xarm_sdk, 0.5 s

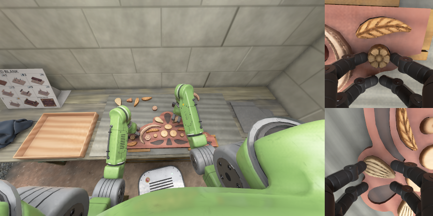R 433 -197 85, 0 0 -100, -76 65 0, 34, tips 18 -25 147, 18 25 147, -18 25 147, -18 -25 147. L 391 120 49, 0 0 -100, 18 98 0, 30, tips 19 23 147, 18 -23 146, -18 -8 142, -18 8 142. Base. Camera 101 -15 734, 55 -12 -83, -21 -98 0
right.set_servo_cartesian([433.1, -197.3, 85.2, -179.9, 0.0, -130.2])
right.set_gripper_position(230)
right.move_thumb(18.1, -25.1, 146.9)
right.move_index(18.4, 25.0, 146.7)
right.move_middle(-18.4, 24.7, 146.7)
right.move_ring(-18.4, -25.0, 146.8)
left.set_servo_cartesian([391.5, 120.1, 48.7, -179.9, 0.3, 169.9])
left.set_gripper_position(203)
left.move_thumb(18.7, 22.7, 146.6)
left.move_index(18.4, -23.3, 146.4)
left.move_middle(-18.4, -8.0, 142.1)
left.move_ring(-18.4, 8.2, 142.3)
base.move(0.0, 0.0, 0.0)

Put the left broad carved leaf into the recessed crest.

right.set_servo_cartesian([433.3, -197.3, 85.1, -179.9, -0.1, -130.2])
right.set_gripper_position(232)
right.move_thumb(18.1, -24.9, 147.0)
right.move_index(18.4, 25.3, 146.7)
right.move_middle(-18.4, 25.5, 146.8)
right.move_ring(-18.4, -25.3, 146.9)
left.set_servo_cartesian([391.4, 120.4, 47.1, -180.0, 0.3, 169.9])
left.set_gripper_position(329)
left.move_thumb(18.7, 32.3, 146.8)
left.move_index(18.4, -33.6, 146.4)
left.move_middle(-18.4, -25.7, 145.8)
left.move_ring(-18.4, 25.4, 146.0)
